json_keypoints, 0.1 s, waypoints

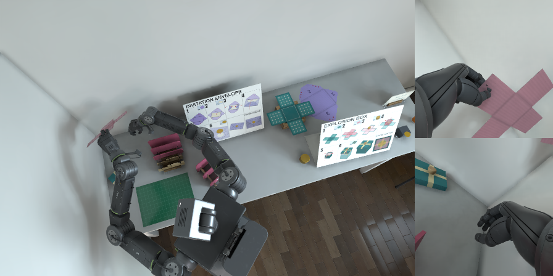R 689 -213 103, 9 9 -99, 76 64 12, 12, tips 12 27 105, 20 52 105, 5 51 105, -9 34 55, -18 33 50. L 630 -85 449, 79 -31 -53, -49 19 -85, 0, tips 13 -36 103, 20 -44 105, 5 -41 105, -9 -36 47, -18 -36 42. Base. Camera -34 38 1556, 24 -28 -93, -84 -54 -5
{"right": {"points": [677.9, -223.7, 221.8, 676.6, -223.8, 100.7, 701.0, -203.0, 104.7], "thumb": [12.5, 26.6, 104.5], "index": [20.3, 51.8, 104.9], "middle": [5.1, 51.3, 105.2], "ring": [-8.6, 34.0, 55.1], "little": [-18.2, 32.9, 50.2]}, "left": {"points": [534.8, -48.2, 512.4, 625.1, -82.9, 440.7, 634.9, -86.7, 457.7], "thumb": [13.1, -35.6, 102.7], "index": [20.0, -43.6, 104.6], "middle": [5.0, -41.2, 105.2], "ring": [-8.9, -35.8, 46.6], "little": [-18.5, -35.6, 42.4]}, "base": [0.0, 0.0, 0.000]}

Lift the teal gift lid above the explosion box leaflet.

{"right": {"points": [679.0, -221.3, 221.8, 676.6, -223.7, 100.5, 703.8, -200.4, 104.9], "thumb": [12.5, 23.6, 104.5], "index": [20.3, 54.8, 104.9], "middle": [5.1, 55.3, 105.2], "ring": [-8.6, 34.0, 55.2], "little": [-18.0, 32.9, 50.3]}, "left": {"points": [534.1, -48.6, 511.4, 624.5, -83.4, 439.9, 634.3, -87.2, 457.0], "thumb": [14.5, -62.4, 87.7], "index": [15.9, -28.7, 96.7], "middle": [2.8, -25.4, 94.5], "ring": [-8.1, -35.2, 47.2], "little": [-18.2, -35.5, 42.3]}, "base": [0.2, 0.2, 0.001]}
